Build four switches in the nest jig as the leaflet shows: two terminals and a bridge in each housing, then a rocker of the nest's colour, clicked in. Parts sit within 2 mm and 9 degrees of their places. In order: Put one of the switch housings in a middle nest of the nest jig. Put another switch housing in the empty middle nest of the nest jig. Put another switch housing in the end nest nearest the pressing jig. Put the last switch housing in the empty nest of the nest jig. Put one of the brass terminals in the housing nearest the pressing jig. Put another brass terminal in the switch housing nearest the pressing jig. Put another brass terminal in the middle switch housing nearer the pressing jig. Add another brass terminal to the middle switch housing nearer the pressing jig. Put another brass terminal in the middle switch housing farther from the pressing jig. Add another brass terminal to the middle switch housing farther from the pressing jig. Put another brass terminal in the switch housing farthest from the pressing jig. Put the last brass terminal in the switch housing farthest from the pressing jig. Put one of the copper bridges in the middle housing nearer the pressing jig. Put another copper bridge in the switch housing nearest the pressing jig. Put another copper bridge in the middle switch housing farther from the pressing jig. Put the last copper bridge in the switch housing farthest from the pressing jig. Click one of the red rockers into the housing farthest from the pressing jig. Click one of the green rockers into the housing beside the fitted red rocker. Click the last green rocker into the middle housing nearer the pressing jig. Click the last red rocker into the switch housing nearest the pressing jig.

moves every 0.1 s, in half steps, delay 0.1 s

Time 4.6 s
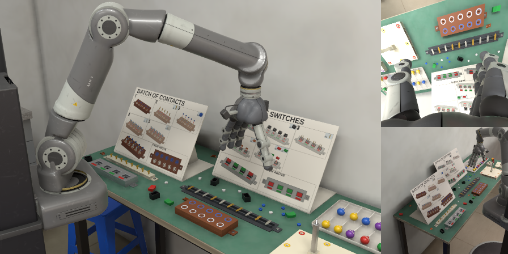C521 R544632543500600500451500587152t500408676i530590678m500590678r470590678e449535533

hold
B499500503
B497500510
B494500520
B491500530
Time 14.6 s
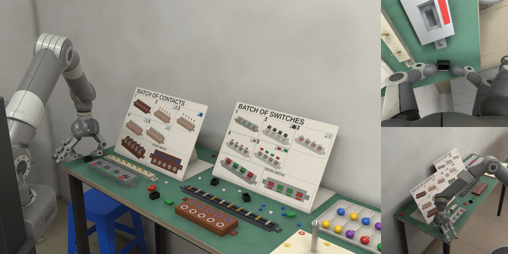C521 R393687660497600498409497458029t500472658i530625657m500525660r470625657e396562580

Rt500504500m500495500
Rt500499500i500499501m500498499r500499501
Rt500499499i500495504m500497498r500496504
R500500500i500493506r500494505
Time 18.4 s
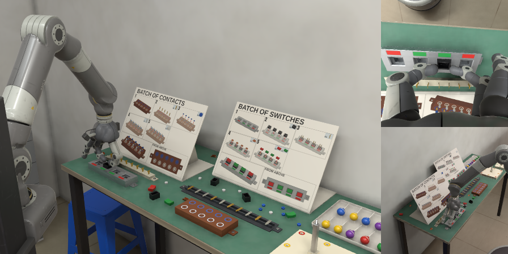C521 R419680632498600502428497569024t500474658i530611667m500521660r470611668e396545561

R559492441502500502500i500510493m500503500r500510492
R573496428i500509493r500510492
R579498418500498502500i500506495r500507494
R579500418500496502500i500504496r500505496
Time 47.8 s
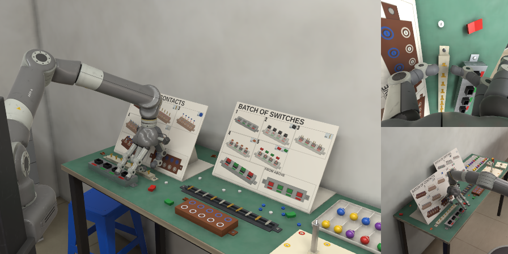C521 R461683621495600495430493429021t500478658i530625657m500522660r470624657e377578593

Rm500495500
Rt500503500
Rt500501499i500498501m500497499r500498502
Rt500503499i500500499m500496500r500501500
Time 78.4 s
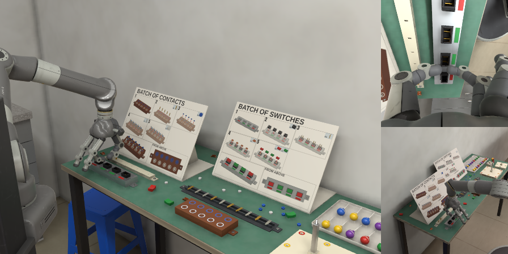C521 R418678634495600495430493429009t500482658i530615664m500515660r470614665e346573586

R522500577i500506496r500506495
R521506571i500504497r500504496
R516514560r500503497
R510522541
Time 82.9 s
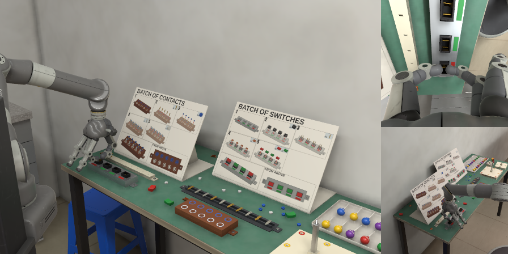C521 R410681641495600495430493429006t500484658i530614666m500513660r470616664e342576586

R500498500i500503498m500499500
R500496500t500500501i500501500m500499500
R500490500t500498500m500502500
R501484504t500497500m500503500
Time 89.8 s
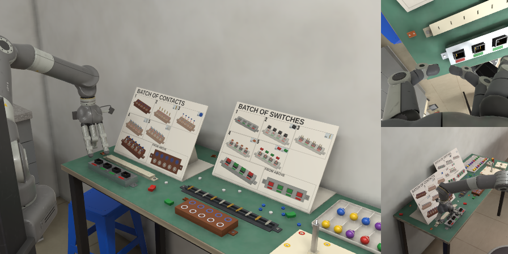C521 R401670651501600494548494412019t500477658i530624657m500520660r470622659e350563580

R511500483500416502500r500502498
R516500476498416502500
R519498476498416500500
R516498478500414500500e526472478
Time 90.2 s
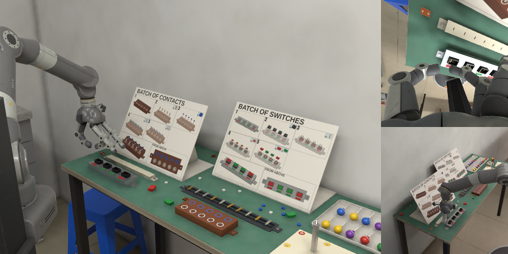C521 R404670648504600495592494461019t500477658i530624657m500520660r470625657e357556576

R509500486498414502500
R503500495498416500500
R494500511498416500500
R486500523498416500500
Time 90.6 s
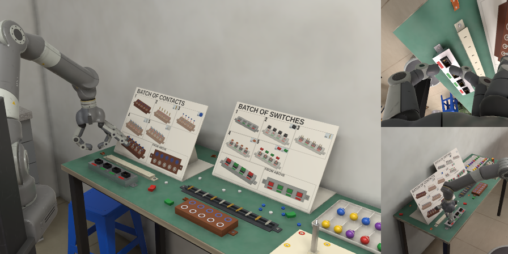C521 R406670646506600498596495527019t500477658i530624657m500520660r470625656e363551571

R486500529498416500500
R486500533500414500500
R488498541500414500500
R492500551500422500500
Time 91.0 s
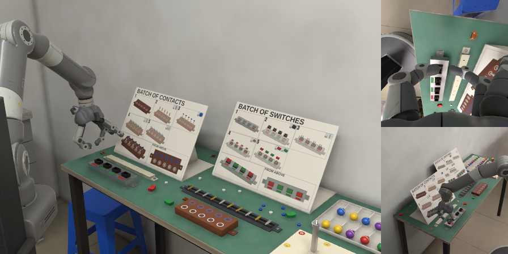C521 R402670653507600501559495581019t500477658i530624657m500520660r470625656e369551572

R504502579500452500500
R515506601500484500500
R515528593
R514548569
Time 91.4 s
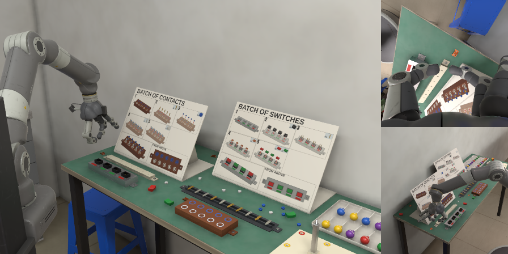C521 R404671671506600502532496595019t500477658i530624657m500520660r470625656e374560581

R510546539
R503538516
R500520502
R500506498
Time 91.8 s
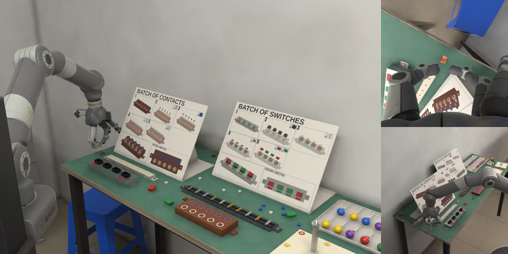C521 R405681679506600502532496595019t500477658i530624657m500520660r470625656e376572590

hold
R500500500
R500502500t500499499m500501500
R502516500503496505500
R504532499504492509500t500499500
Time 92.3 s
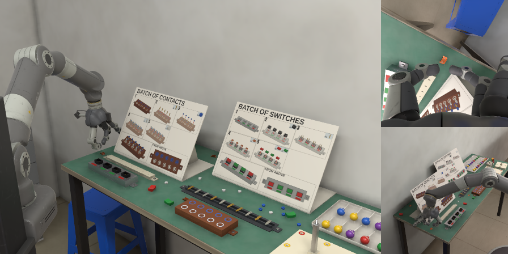C521 R405681679506600503532496595020t500477658i530624657m500520660r470625656e376572590

R506534499502494508500
R500528500
R500520500
R500512500
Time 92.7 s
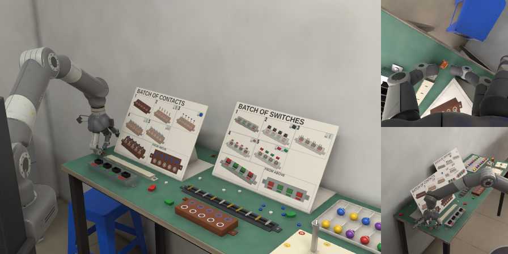C521 R406688679501600504529496596021t500476658i530624657m500521660r470625656e380574591

hold
hold
hold
Rt500506500m500495500
hold
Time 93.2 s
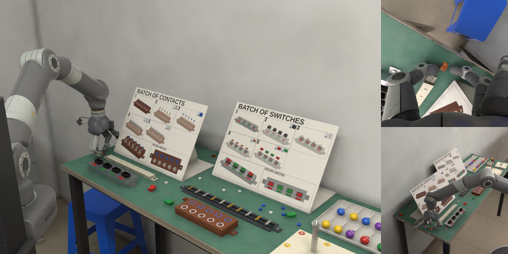C521 R406689679501600504529496596021t500476658i530624657m500521660r470625656e380575592

Rm500495500
Rt500504500m500495500
Rt500503500m500495500
Rt500503500m500495500
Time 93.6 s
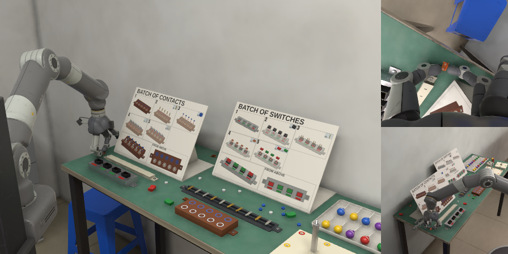C521 R406689679501600504529496596010t500482658i530624657m500515660r470625656e380575592

Rt500504500m500495500
Rt500500499m500498499r500499501
Ri500497503m500498498r500496504
Rt500500498i500495504r500494505
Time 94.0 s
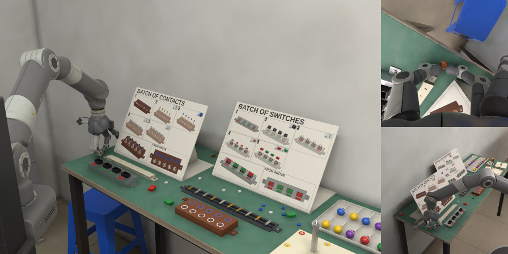C521 R406689679501600504529496596006t500483659i530624657m500513661r470625657e380575592

hold
hold
Rt500502499i500496503r500496503
hold
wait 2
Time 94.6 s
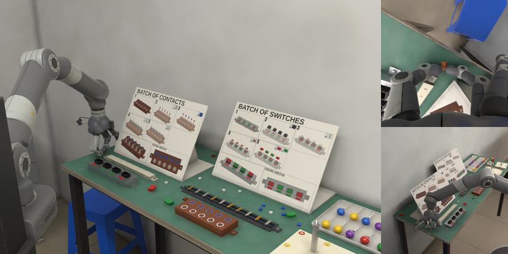C521 R406689679501600504529496596006t500483658i530617663m500512660r470617663e380575592

hold
hold
R500494500
R500486500
R498474492502496500500
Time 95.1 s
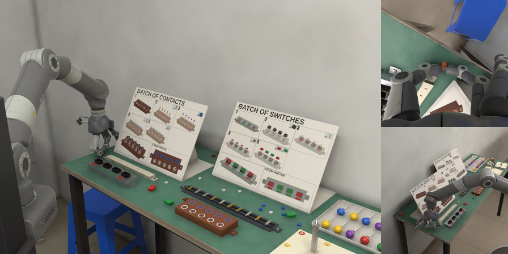C521 R406689679501600504529496596006t500483658i530616664m500512660r470616664e380575592

R494464483502490498500
R492460463502484498500
R492462440502478498500
R500464420502482498500
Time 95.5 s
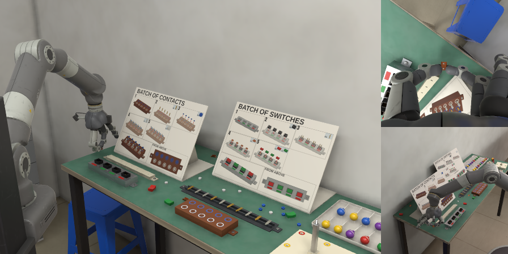C521 R405681673502600506519494598006t500483658i530616664m500513660r470616664e379567586

R512466408502492498500
R529476400500510500500
R549484400498530500500e499454447
R562490404495544503500
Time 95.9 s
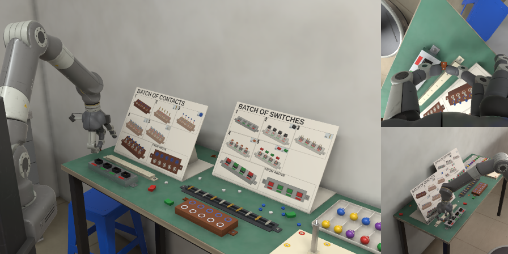C521 R409675652503600508520492598006t500483658i530616664m500513660r470616664e379550572

R565494407495550503500
R564496413495550503500
R558498423495544503500
R548504435496538503500
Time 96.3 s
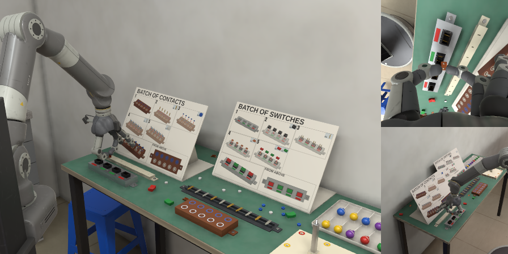C521 R423673632503600504554495584006t500483658i530616664m500513660r470616664e381544563

R539510449498530502500
R526514466498520500500
R513520483498510500500
R505520495
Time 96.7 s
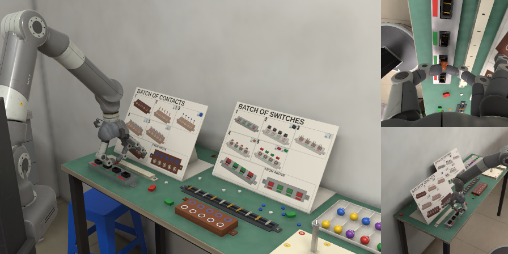C521 R430675622502600503569497572006t500483658i530616664m500513660r470616664e383542560

R502510498
hold
R498498500
hold
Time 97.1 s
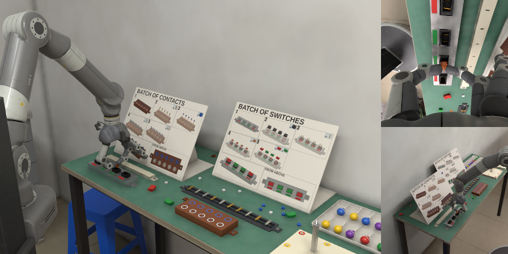C521 R430678621502600502570497571006t500483658i530616664m500513660r470616664e384543561

hold
R498506500
R498512502
R498512502500502500500
R500508500
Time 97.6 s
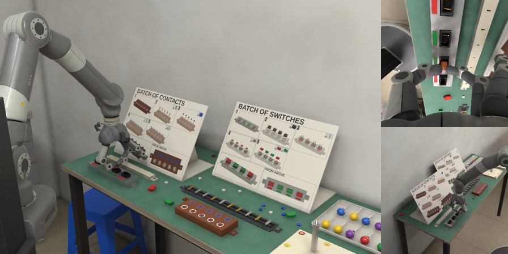C521 R430679621502600502570497572006t500483658i530616664m500513660r470616664e384544562

R500506500
R500506500
hold
hold
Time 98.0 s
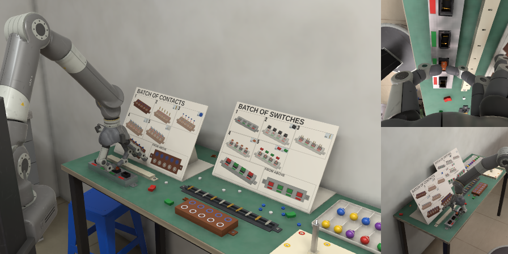C521 R430681622502600502570497571006t500483658i530616664m500513660r470616664e384544563

hold
R500498500t500501500
R500496500t500501500m500499500
R500490500t500498500m500502500
R504482497t500497500m500503500
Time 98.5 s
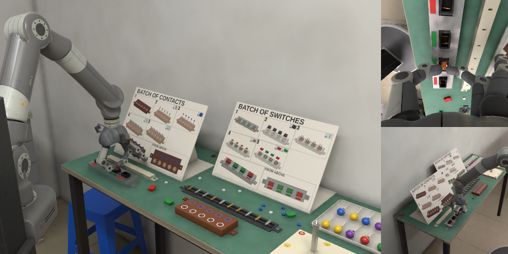C521 R430680622502600502570497571006t500483658i530616664m500512660r470616664e384544563

R518476488500498498500t500495500i500501499m500506500r500501499
R536472476500496498500t500497500i500505496r500505496
R561478459500494498500i500507495r500507495
R582488442497492496500i500506495r500506495
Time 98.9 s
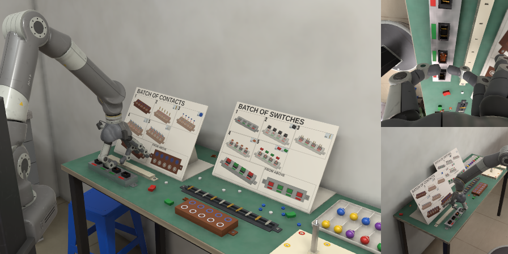C521 R433676620503600502570497572013t500480658i530616664m500516660r470616664e385542559

R593494436497490496500i500504497r500504496
R595498436499488496500i500502498
R597500435499488494500r500502498
R595500436499488494500
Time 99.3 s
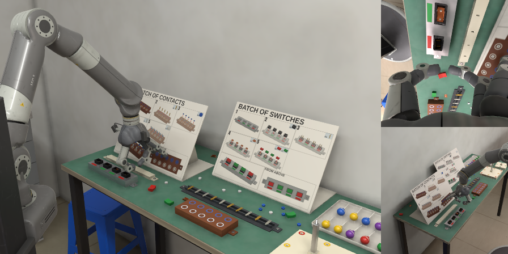C521 R454674605505600502563496577016t500479658i530624658m500518660r470623658e393541555

R595500436499488494500i500501499
R597500435499488494500
R595502436499490494500
R591504436499490494500
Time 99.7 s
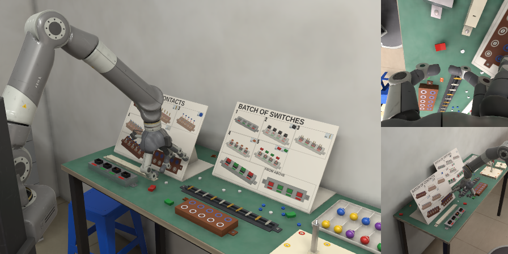C521 R476674591509600502555494583016t500479658i530624657m500518660r470624657e403542552

R581514445499492494500
R566524456501494496500
R541532471499496496500
R520530486499498496500
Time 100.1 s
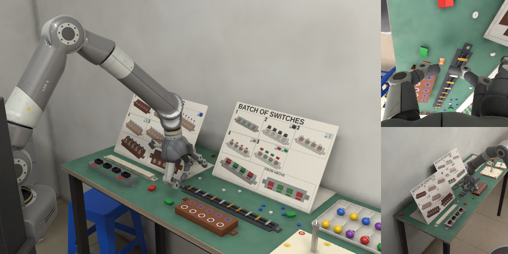C521 R494677579512599502549493587016t500479658i530624657m500518660r470624657e414545550

R504518497
hold
R500498500500500500500
hold
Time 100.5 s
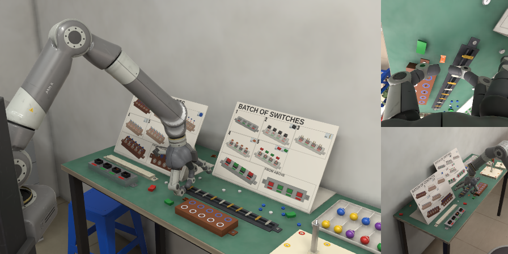C521 R496681577513599502548492587016t500479658i530624657m500518660r470624657e417547551

hold
R498518500
R500534498
R500536498
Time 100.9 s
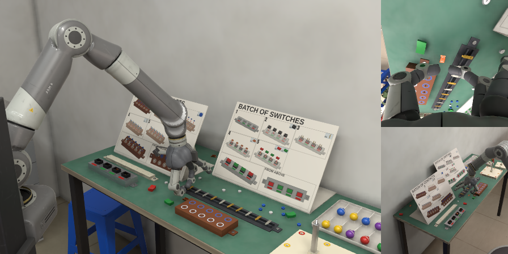C521 R496682577513599502548492587016t500479658i530624657m500518660r470624657e418548551

R500526500
R498518500
R500512500
hold
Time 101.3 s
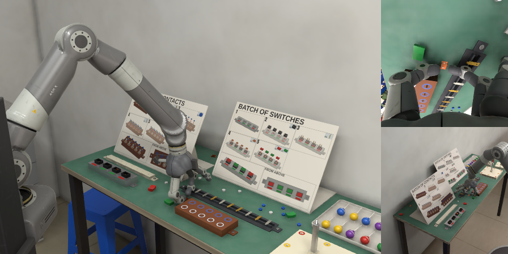C521 R496689577513599502548492587016t500479658i530624657m500518660r470624657e421551553

R500500500
hold
hold
Rt500505500m500495500
hold
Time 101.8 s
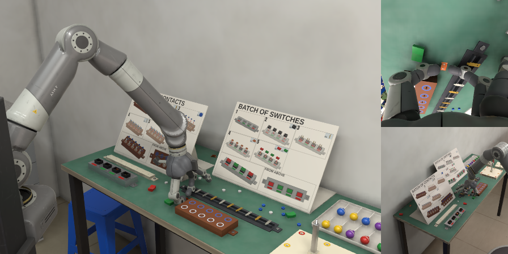C521 R496690577513599502548492587016t500479658i530624657m500518660r470624657e421551553

Rt500505500m500495500
Rt500504500m500495500
Rt500504500m500495500
Rt500499499m500499499
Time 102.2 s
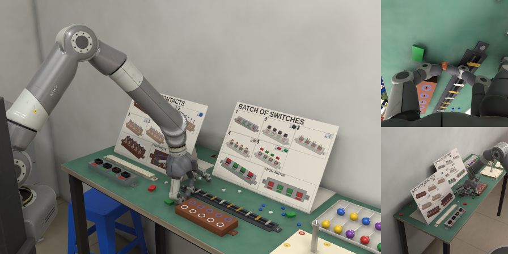C521 R496689577513599502548492587006t500484658i530624657m500513661r470624657e421551553

Rt500500499i500497503m500498498r500497503
Ri500494505r500496504
Rt500502499i500493506m500497499r500495504
Rr500494505
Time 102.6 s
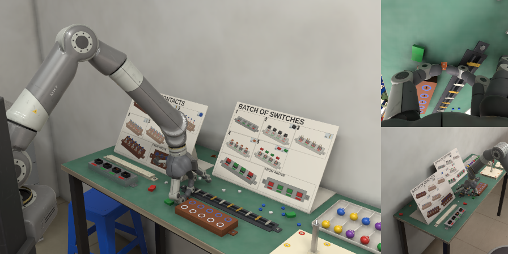C521 R496690577513599502548492587006t500483658i530622659m500513660r470623659e421551553

Ri500497503r500495504
Ri500498502
R500496500
R500486500i500502498r500499501
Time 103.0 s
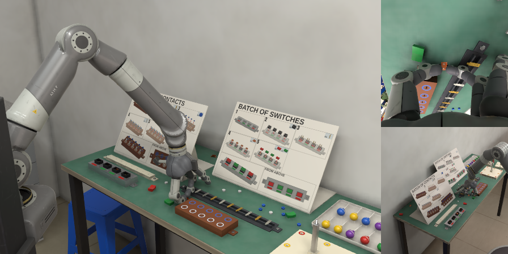C521 R496689577513599502548492587006t500483658i530617664m500513660r470616664e421551553

R496470501
R493452504500502500500
R477440515500504500500
R450434533498508500500e437468501
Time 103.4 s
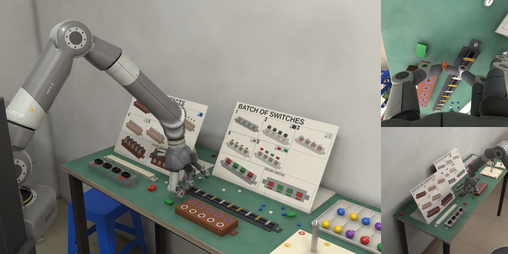C521 R495681577513599502549492587006t500483658i530615665m500513660r470616664e418548551

R424448548496512503500e429472511
R408472560496512503500
R403492563496514503500
R402500561496514503500
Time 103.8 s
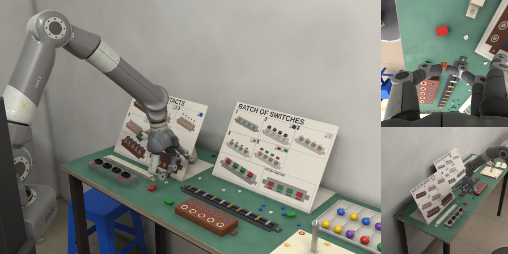C521 R478672588512599499557494582006t500483658i530615665m500513660r470616664e403541552

R401500563496514503500
R402500561498512502500
R408502558498512502500
R419504551498510502500
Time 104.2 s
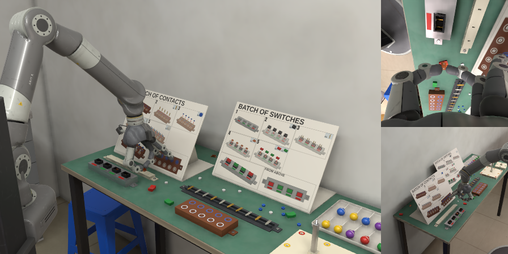C521 R456672602511599496565496576006t500483658i530615665m500513660r470616664e391540555

R433510542498506502500
R448518533498504502500
R466522521500504500500
R482522512
